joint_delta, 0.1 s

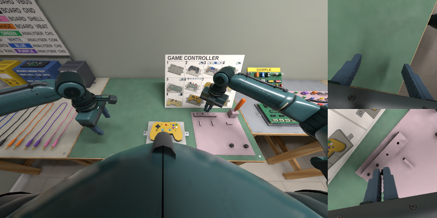R joints 60 47 -70 97 70 -90 83, 471 -238 69, 0 0 -100, -59 -80 0, 6. L joints 74 67 -84 128 80 -87 -30, 349 256 128, 0 0 -100, -100 2 0, 74. Torso joints 418. Base. Head 0 52. Camera 105 -1 535, 62 0 -78, -1 -100 0

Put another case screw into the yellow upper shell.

R511450484537492476509501 B500500500
